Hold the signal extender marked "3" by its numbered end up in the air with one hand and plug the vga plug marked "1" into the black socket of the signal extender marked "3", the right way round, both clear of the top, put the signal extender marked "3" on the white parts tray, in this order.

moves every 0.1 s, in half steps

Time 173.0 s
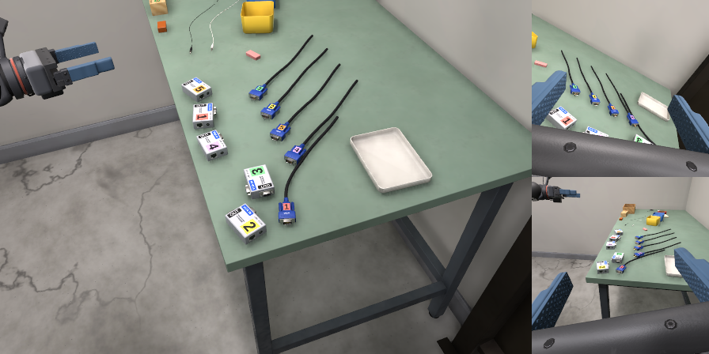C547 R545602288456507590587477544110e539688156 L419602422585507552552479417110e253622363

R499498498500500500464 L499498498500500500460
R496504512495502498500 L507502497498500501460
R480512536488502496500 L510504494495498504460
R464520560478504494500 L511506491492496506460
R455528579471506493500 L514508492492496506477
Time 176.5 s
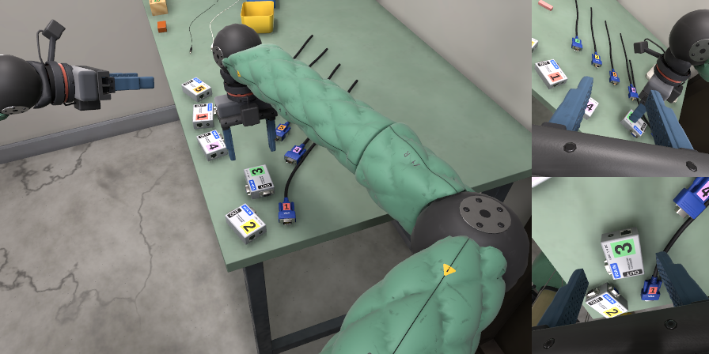C547 R483658410506598479596500527074e548602312 L436613416575537554565469431058e278637380

R502550495488502496500e468500528 L502496495
R500528496493502499500e480510515
L501496497
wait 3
L501496497
hold
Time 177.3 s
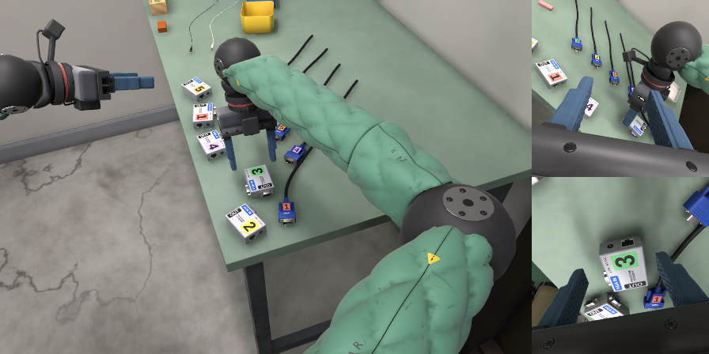C547 R483664410507597475597500526074e545602315 L436613416575537554565469431058e278637380

R502494495 L502494495
hold
hold
hold
R501506497
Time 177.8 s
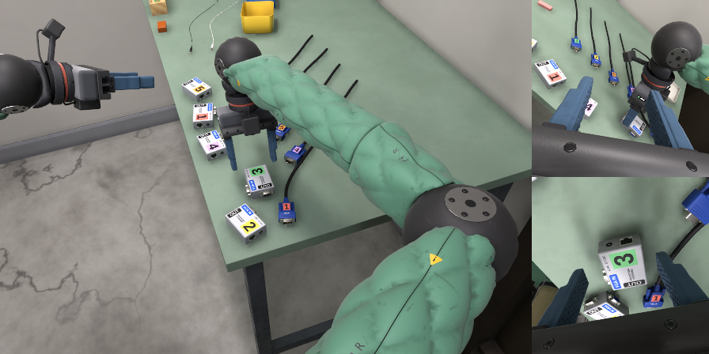C547 R484663409507597475597500526074e545601315 L437613416575537554565469431058e279637381

R501518497
R503528497
R503532497 L501496497
R503530497
R501524497
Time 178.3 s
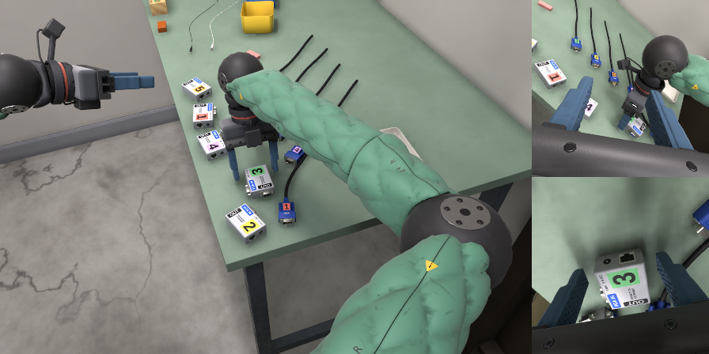C547 R484672409507597475597500526074e545605315 L437613416575537554565469431058e279637381

R499510498
hold
hold
R501496497500500500460
R501496497500500500460
R501498497501500502460
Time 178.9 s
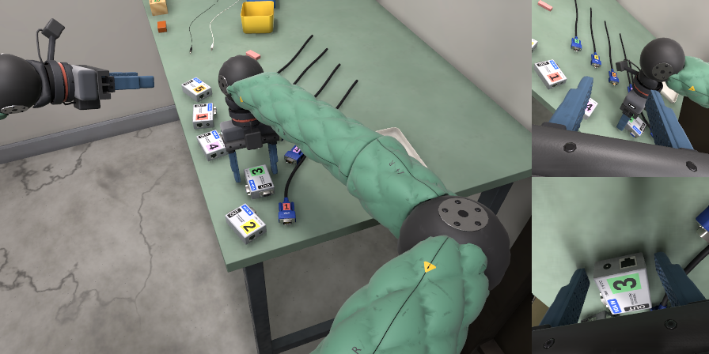C547 R484673409507597475597500526060e545606315 L437612416575537554565469431058e279637381

R501498497501500502460
R501498497500500500490
R501498497502500499490
R499498498502500499490
hold
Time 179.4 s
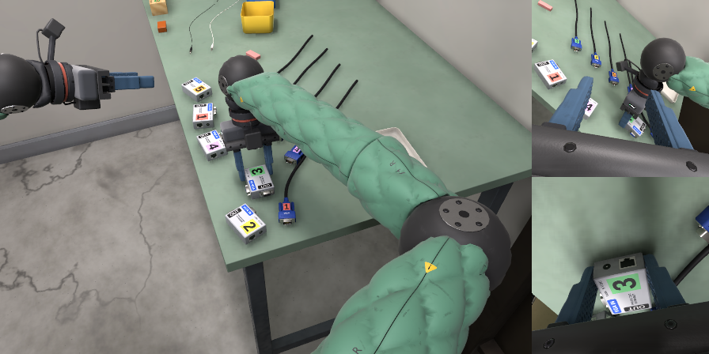C547 R484673409507597475597500526049e545606315 L437612416575537554565469431058e279637381

R501498497
hold
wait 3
R499472498503504501500
R499444498503510501500
R503418497503518503500
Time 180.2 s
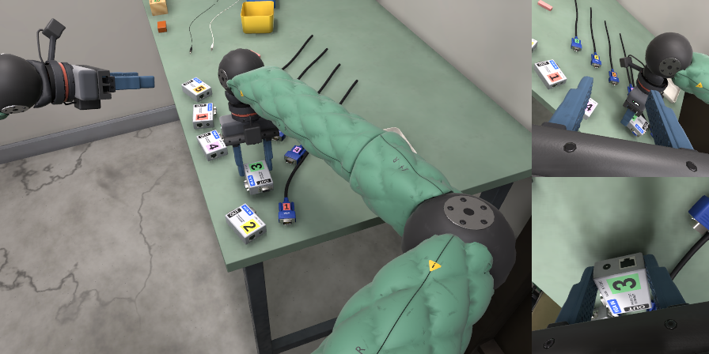C547 R484667410506597476597500523049e546604314 L437613416575538554565469431058e279637381

R508410492503524503500
R520430490503530503500
R528458488504534505500
R534480488505536507500
R538486486504538505500
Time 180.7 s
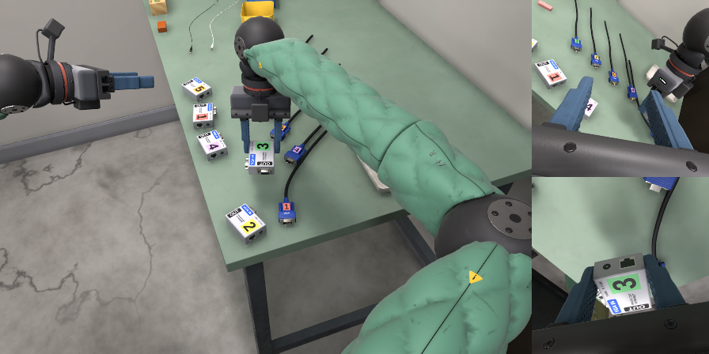C547 R489652408495598480600504494049e553599307 L437612416575537554565469431058e279637381

R538488486504538505500
R536488487506536504500 L503498497498500501500
R536488487506538504500 L516506491492498506500
R536488487504538505500 L532516484485494511500
R538488488504536505500 L550526479478490514500
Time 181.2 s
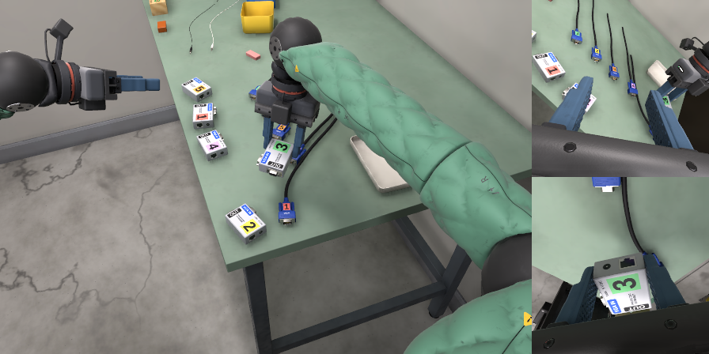C547 R499650404486598488591508459049e562600297 L440615415572544553568467434058e285639384

R540488488506536504500 L559532475473490518500
R538486488506538504500 L562534472472490520500
R538486486506538504500 L562534468470488521500e622526544
R538486486506538504500 L560534468470488521500e624524537
R538486488507538506500 L561534470470490521500
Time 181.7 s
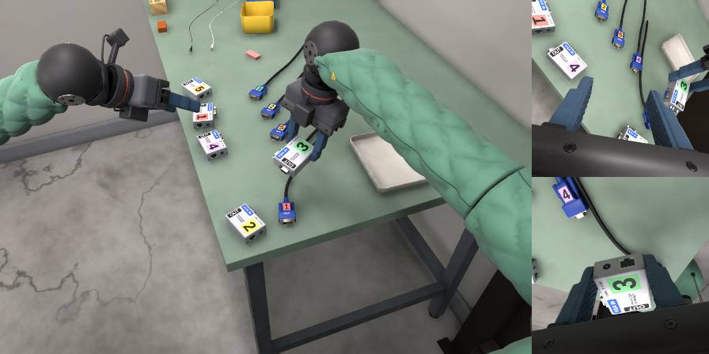C547 R510648402480598500571514431049e571601286 L456625408557569545580465451058e315645395

R538488488507538506500 L561532470469488519500
R538488486504536505500 L561532470469488519500
R538488488504536505500 L559532471470490521500
R538486488506538504500 L560532468470490521500
R540488488506538504500 L562530468469488519500e593486515
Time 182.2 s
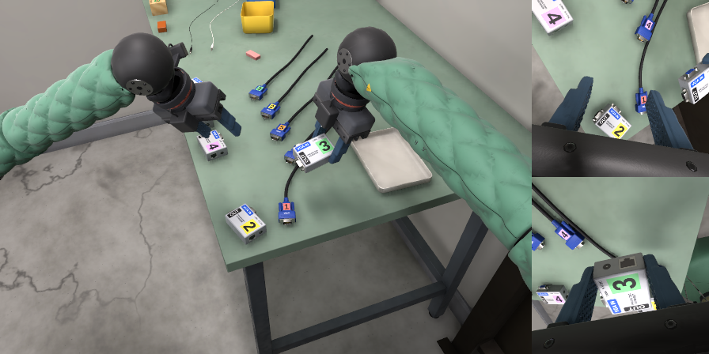C547 R520645399478597513542521412049e577601274 L473634400538588527590470469058e344647400

R538486488506536504500 L560530468469488519500e576458520
R538486488506536504500 L559528469471490519500e568444522
R538486488506538504500 L559528469471490519500e569440519
R538488488506538504500 L559528469469488519500e567446515
R541486489506538504500 L559530469469488519500e570444512
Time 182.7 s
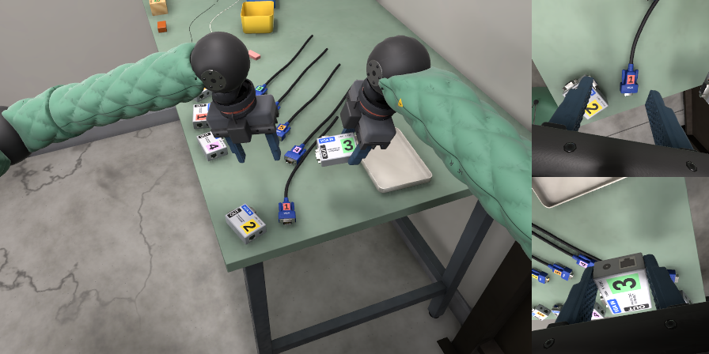C547 R531643396481595526508528404049e582601263 L489643392519598504597482487058e362632406

R539486490504536505500 L555536471469490519500e569464504
R540486488504538505500 L546546474471490519500e566502492
R538486488506538504500 L528564480472490516500e550536484
R538486488506538504500 L510574487478490514500
R537486489506536504500 L500566494484494509500
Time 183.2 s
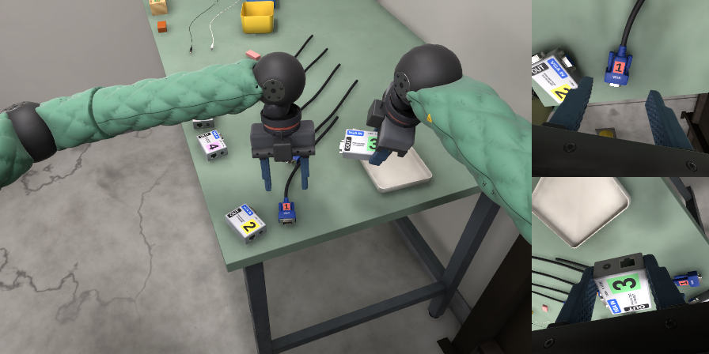C547 R543640393488592536474532409049e586600253 L500659386502598479600497499058e375633404

R537486489506536504500 L496550495488496507500
R533488491505532502500 L497528497
R525490492503524503500
R511492495501512502500
R502494499500504500500
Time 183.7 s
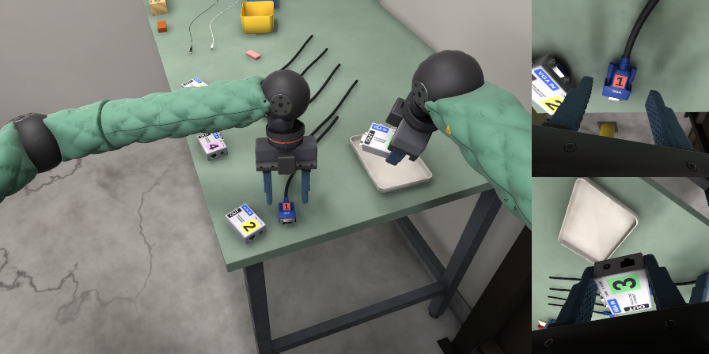C547 R551638391495591542451534420049e588600247 L500666385500597474600501501058e376637403

R498496501
hold
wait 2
R496496500 L496498500
R492496501 L494498500
hold
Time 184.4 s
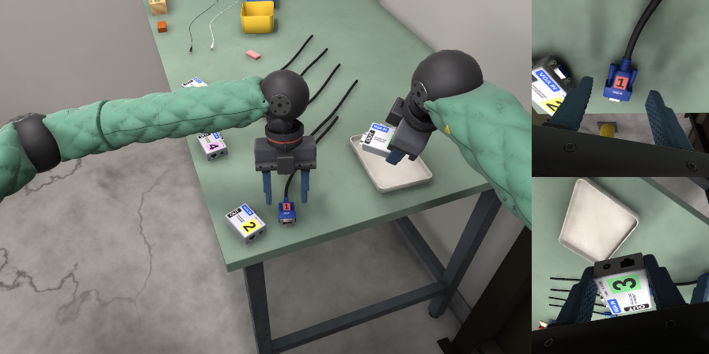C547 R550638391495591542451534420049e588600248 L499666386500597474600501501058e375637403

hold
hold
L497510499
L497524499
L497530499499500498500
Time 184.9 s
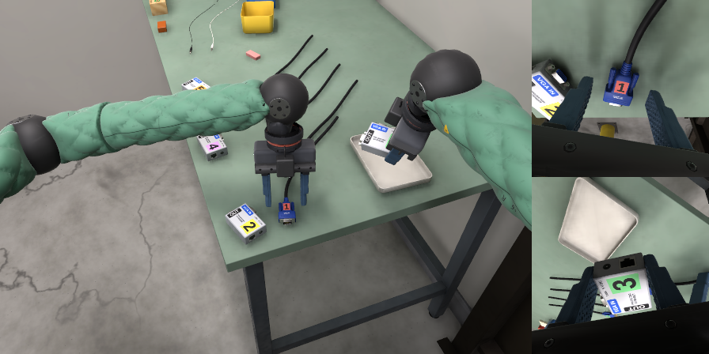C547 R550638391495591542451534420049e588600248 L499669386500597474600501501058e375638402

L500526500
L500516500
hold
L497496499
L497496499500500500460
L497496499500500500460
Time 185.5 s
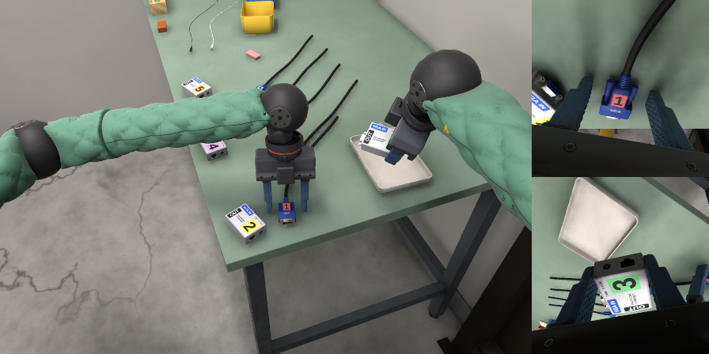C547 R550638391495591542451534420049e588600248 L499673386500596474600500501058e374640402

L497496499500500500460
L497496499500500500460
L497496499500500500490
L497496499500500500490
L497498499500500500490
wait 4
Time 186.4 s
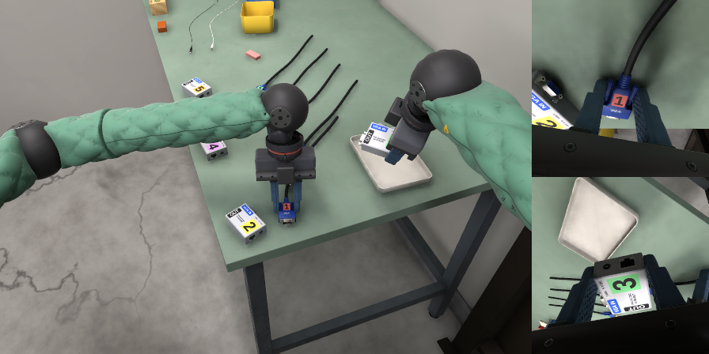C547 R550638391495591542451534420049e588600248 L499673386500596474600500501030e375640402

R485494506 L498474501501498497500
R473494513 L498448501501494497500
R460494519503500501500e489504535 L498424501501492497500
R456496520e488504538 L500412500501490497500
R460496519e486504540 L501406502502488495500
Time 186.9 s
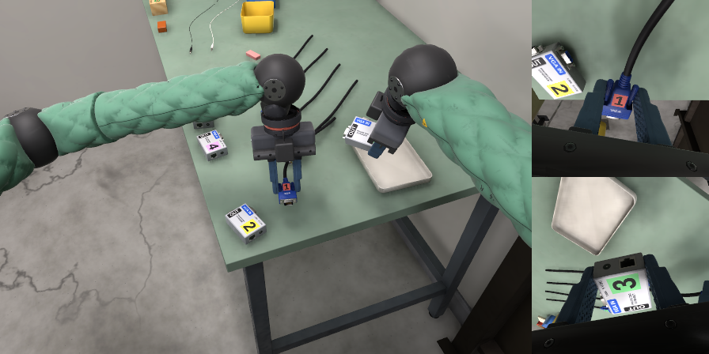C547 R542638396494590543451535420049e586600253 L500657386504597475600498508030e375634403

R469496515 L500410506502484495500
R482494510 L502422521504476494500e504468509
L506444530505470491500e494476507
L507468538506468489500
L507482543508468488500
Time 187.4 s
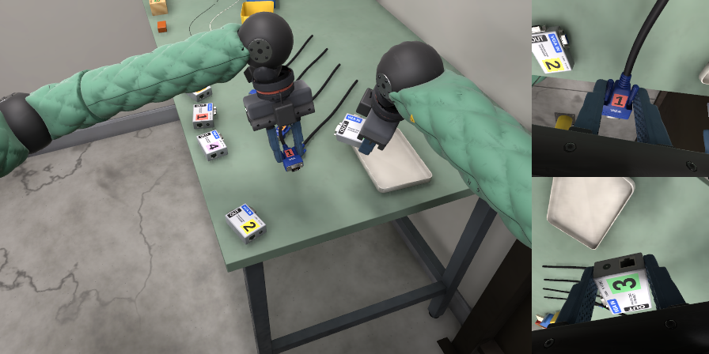C547 R540638398494590543451535420049e585600256 L502642393517597482594490532030e373627406

L505490543506466489500
L505490543506466489500
L507490543506466489500
L507490543506468489500
L505490543506468489500
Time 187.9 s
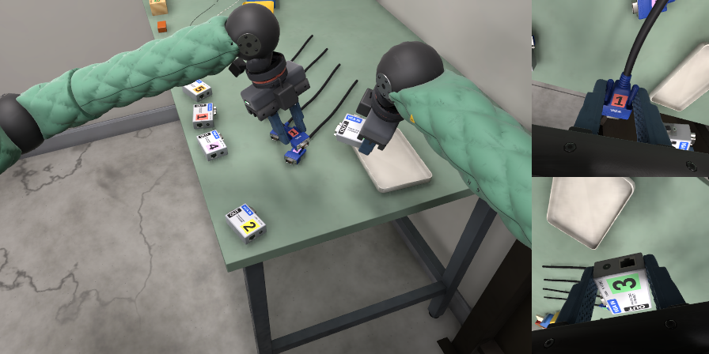C547 R540638398494590543451535420049e585600256 L504640405530595494579479558030e368628406

L503490544506468489500
L505490543507466491500
L509490537507468491500
L522490517507470491500
L535494496505474491500
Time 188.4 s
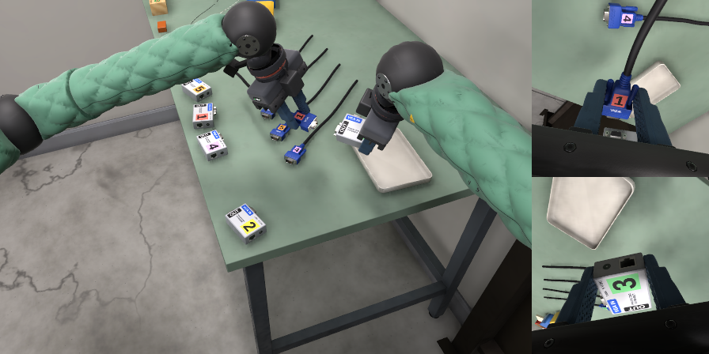C547 R540638398494590543451535420049e585600256 L509638414538592509556469577030e367628406

L537496485504482494500
L531496485503488497500
L515494489503494497500
hold
hold
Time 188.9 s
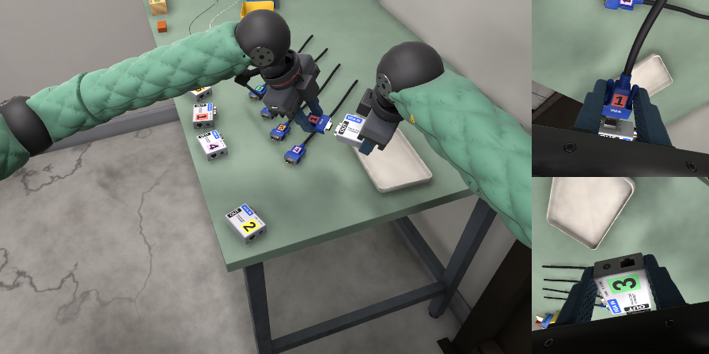C547 R540638398494590543451535420049e585600256 L514638412540591514549466580030e373629406

hold
R497496499
hold
L499498498
hold
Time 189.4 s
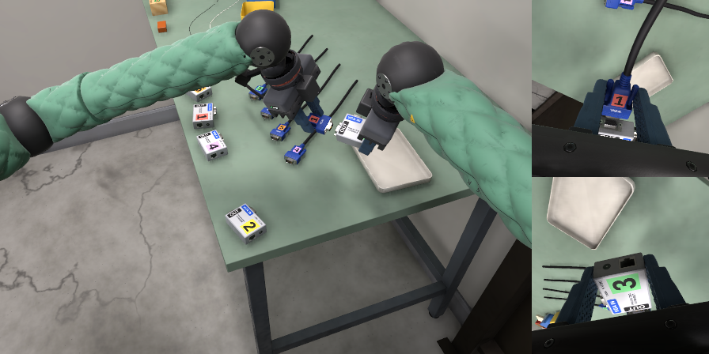C547 R540638398494590543451535420049e585600256 L514638411540591514549466580030e373629406

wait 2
L497496499
L498496496
L502494495501498502500
L506492493
L505492491
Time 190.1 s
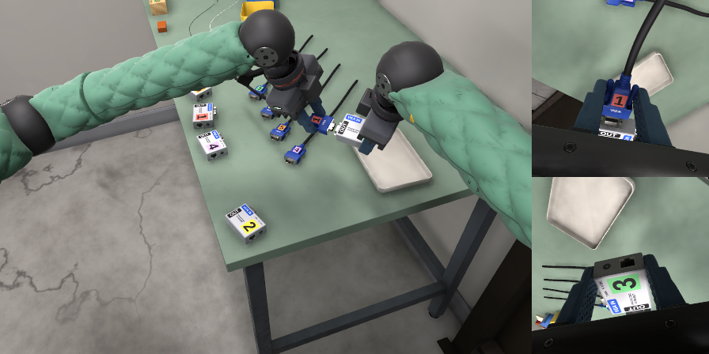C547 R540638398494590543451535420049e585600256 L515638410539591515549466580030e374628405

L502494495498500501500
hold
L497496499
hold
hold
L498496496502498499500
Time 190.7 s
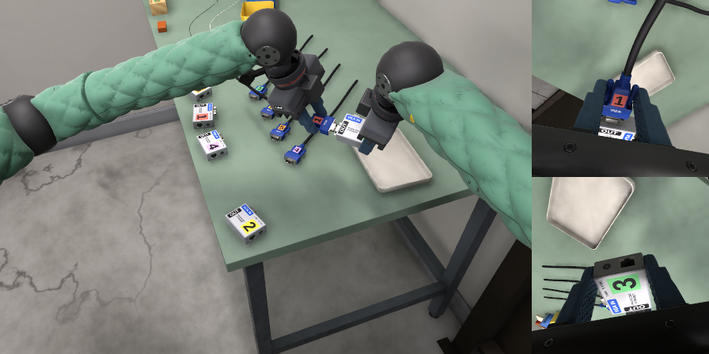C547 R540638398494590543451535420049e585600256 L516637410539591514549467581030e375628405

L500496496
L502496495
R496496500 L503496497
R494496500503502501500 L504496494
R490496502 L506496493
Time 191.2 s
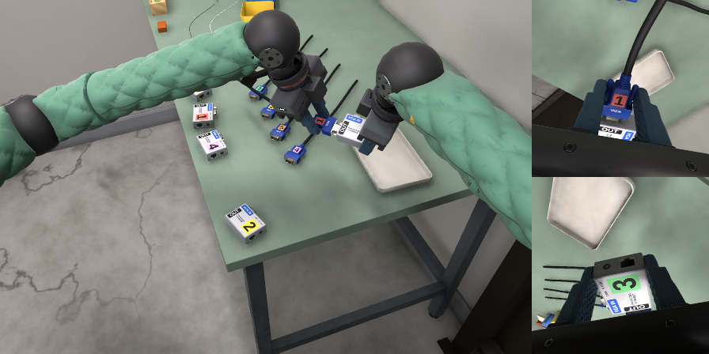C547 R540638398495590543450535421049e585600256 L517637409538591515548466581030e376628405

R488496503 L510496492499502498500e514504496
R485496506 L511496489498502496500e514504496
R483496507502498504500 L512496488e514506496
L512496488
hold
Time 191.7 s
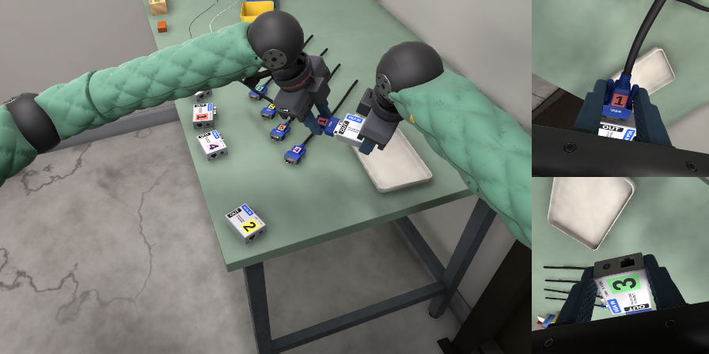C547 R540638398495590543450535421049e585600256 L518637409538591516548466581030e378627405

hold
R486496504 L503498492
R489496500501500502500 L500498494499502498500
R495496498500500500500 L497498497
R499496498 L496498500500500500500
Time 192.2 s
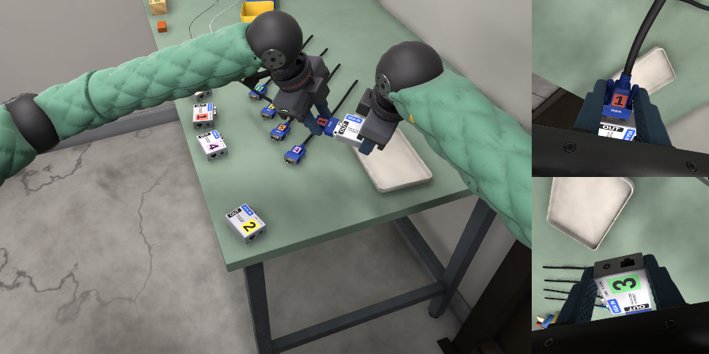C547 R540638398495590542450535420049e585600256 L518637409538591515548466581030e377627405

hold
R499496498
hold
L494496500
L494496500500500500526
R497496499 L496496500
hold
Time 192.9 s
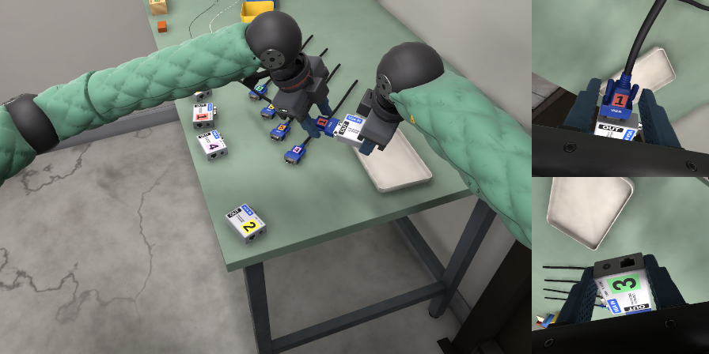C547 R540638398495590543450535420049e585600256 L518637409538591515548466581053e377627405

hold
L497494499
L491480495
R498496501 L482460492
R509496505497506503500 L468442496
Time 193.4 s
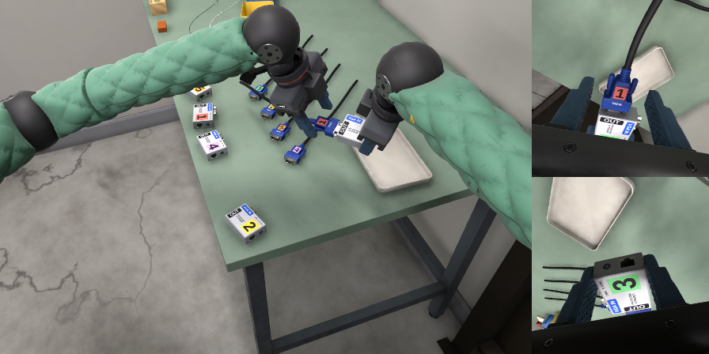C547 R540638398495590543450535420049e585600256 L516633408538591515548466581056e376626406

R524498510494514507500 L455434501
R537500515491520510500 L440438516
R544502518489524511500 L429452532
R548500521488528514500 L421460544
R550502520488528514500 L421464544
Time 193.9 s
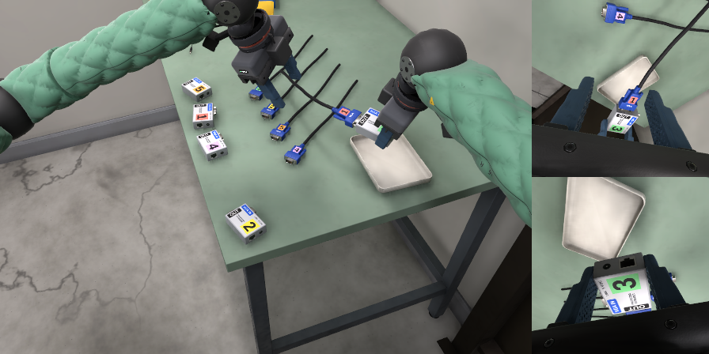C547 R550639402493593535433522429049e584600260 L500620414538591515548466581056e363620409

R547510519488526514500 L431468537
R542522517488526512500 L447476529
R531542511489524511500 L471486514e483494501
R520560507491520510500
R509570501492516508500 L499496498
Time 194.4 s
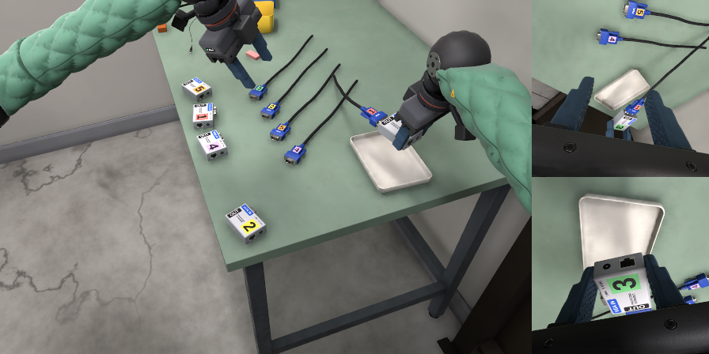C547 R561649406490596527417506445049e581604265 L489615421538591515548466581056e353617409

R502570499493512505500
R499558498497510503500e490526517
R497540497499506503500e491522515
R497518497499502503500 L497496497
hold
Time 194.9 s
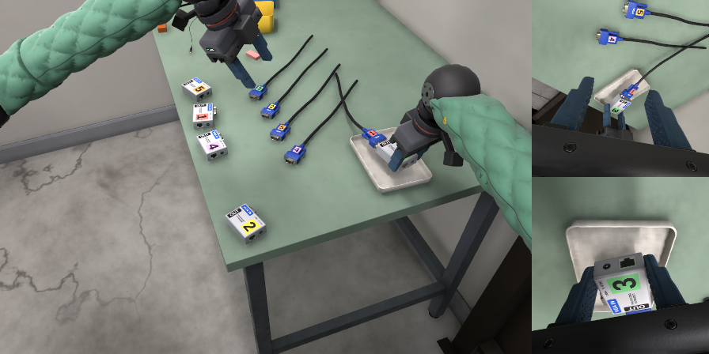C547 R561663406488596524413501451049e580609267 L489615421538591515548466581056e353617409

hold
R497496499
R497498499
R497506499
R498518501
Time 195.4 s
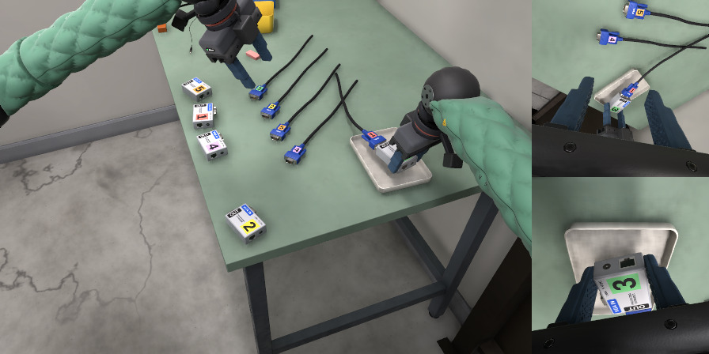C547 R561665406488596524413501451049e580610267 L489615421538591515548466581056e353617409

R498528501
R500532500
R499524498502500499500
R497510499
R497500499
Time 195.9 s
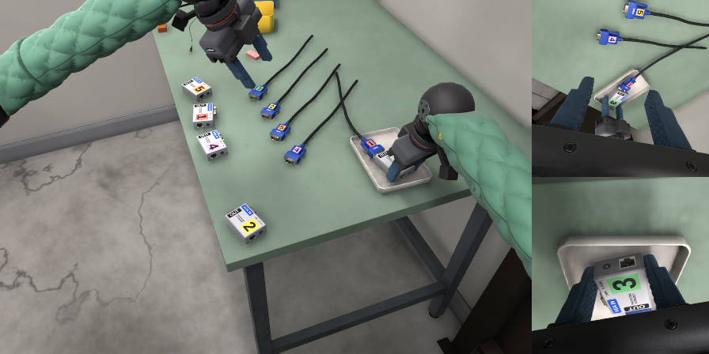C547 R561671407488596524413501451049e580613267 L489615421538591515548466581056e353617409

hold
hold
R499498498500500500513
hold
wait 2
R497492499
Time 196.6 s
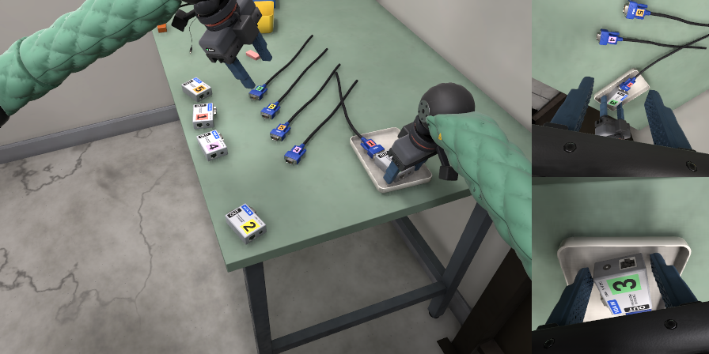C547 R561672406488596524413501451062e580613267 L489615421538591515548466581056e353617409

R497474499
R499450498
R500426496
R501410491
R505398485
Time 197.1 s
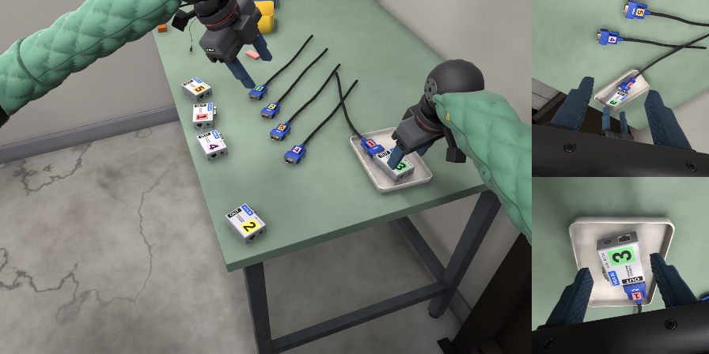C547 R561658406488596525413502451062e581607266 L489615421538591515548466581056e353617409

R508394482
R508410482e500460506
R505432485e499470507
R502458490e496488510
Re492506518
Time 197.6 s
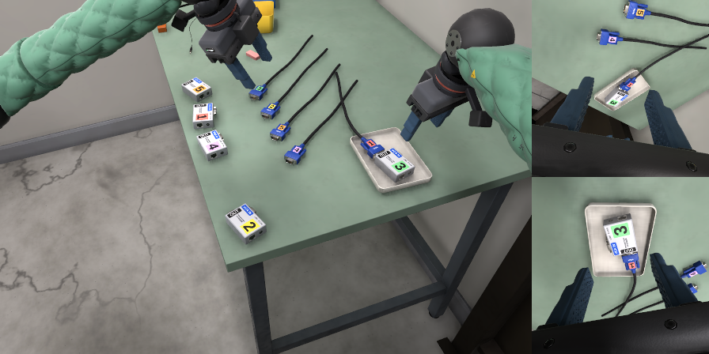C547 R563637402488596525413502451062e583598263 L489615421538591515548466581056e353617409

R497498499
hold
hold
hold
hold
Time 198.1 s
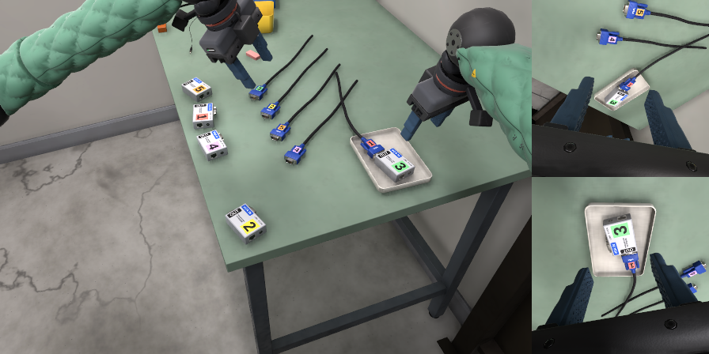C547 R563637402488596524413501451062e582598263 L489615421538591515548466581056e353617409

hold
hold
hold
hold
hold
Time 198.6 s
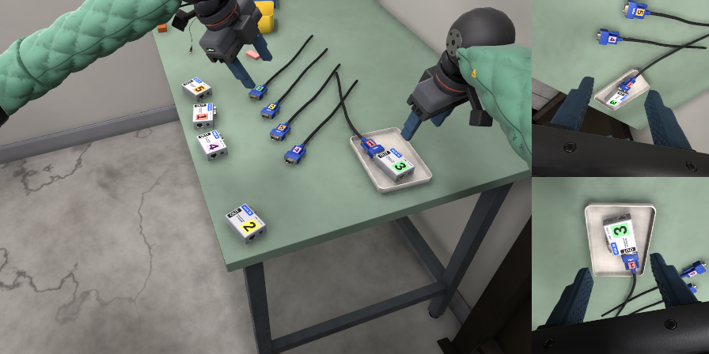C547 R563637402488596524413501451062e583598263 L489615421538591515548466581056e353617409

done
